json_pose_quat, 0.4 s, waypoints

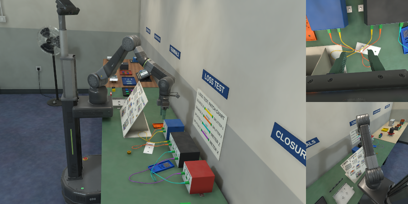R 482 -429 216, -1 1 -100, -1 -100 -1, 50. Base. Camera 100 -1841 923, 20 90 -39, 98 -19 6
{"arm": {"position": [0.482, -0.429, 0.216], "rotation": [0.003, -1.000, 0.005, 0.003], "gripper": 0.050}, "base": [0.000, 0.000, 0.000]}

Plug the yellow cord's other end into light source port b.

{"done": true}
